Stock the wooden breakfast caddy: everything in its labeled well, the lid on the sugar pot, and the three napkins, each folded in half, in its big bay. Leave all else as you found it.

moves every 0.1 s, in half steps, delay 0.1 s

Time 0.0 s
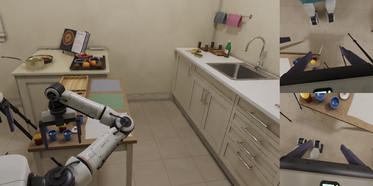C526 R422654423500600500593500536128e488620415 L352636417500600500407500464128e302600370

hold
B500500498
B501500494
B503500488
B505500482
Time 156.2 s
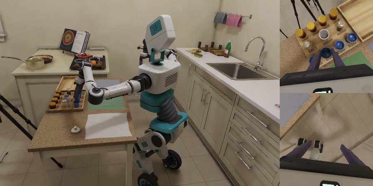C526 R523654693500600500564500577128e585619719 L391669572464593509523500597043e444629501

L500504500
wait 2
L500500500
L502502500500500500497
L502506500500500500497
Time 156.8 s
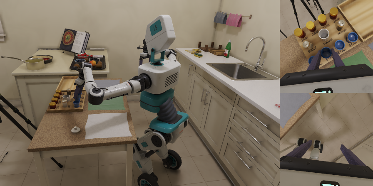C526 R523654693500600500564500577128e585619719 L391670572464593509523500597043e444629500

L502510500500500500497
L500512500500500500497
L500512500500500500497
L500514500500500500497
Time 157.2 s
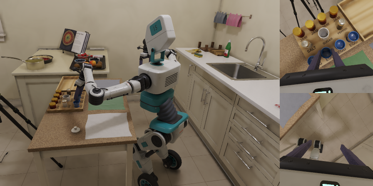C526 R523654693500600500564500577128e585619719 L392672572464593509523500597043e444629500

L500514500500500500497
L500514500500500500497
L500512500500500500497
L500506500500500500497
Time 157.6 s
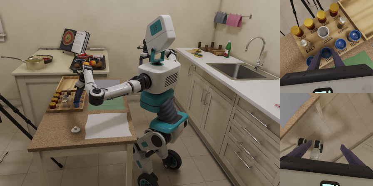C526 R523654693500600500564500577128e585619719 L391675572464593509523500597043e445630499

L502502500500500500497
L502502500500500500497
L500502500500500500497
L500500500500500500497
L500500500500500500497
L500500500500500500510
hold
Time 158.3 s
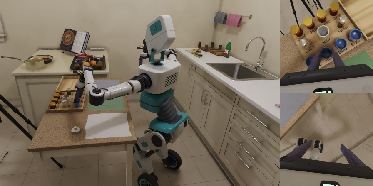C526 R523654693500600500564500577128e585619719 L392676572464593509523500597043e445630499

hold
hold
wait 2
L500496500
L500488500
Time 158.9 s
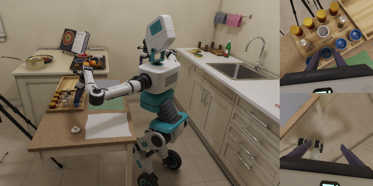C526 R523654693500600500564500577128e585619719 L392676572464593509523500597053e445630499

L500478500
L500470500
L501462496
L500456490500498500503
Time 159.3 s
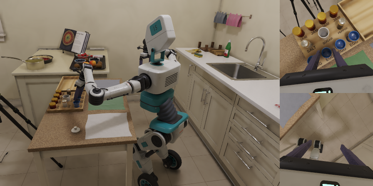C526 R523654693500600500564500577128e585619719 L392672572464593509523500597053e444629500

L506462475500496498500
L511472458500492498496
L515482436500488498497
L519492422499486496500
